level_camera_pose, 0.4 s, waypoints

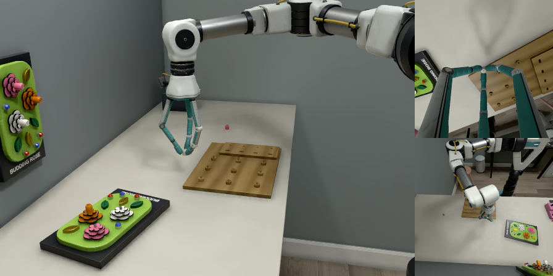R -62 403 1000, 0 100 0, 96 0 26, 10, tips 0 -12 199, 10 6 200, -10 5 199. Base. Camera 1260, 0 35 94, 100 1 0
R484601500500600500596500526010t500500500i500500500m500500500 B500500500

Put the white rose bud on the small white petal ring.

R471599473500600500600500509000t500503499i495497498m506497498
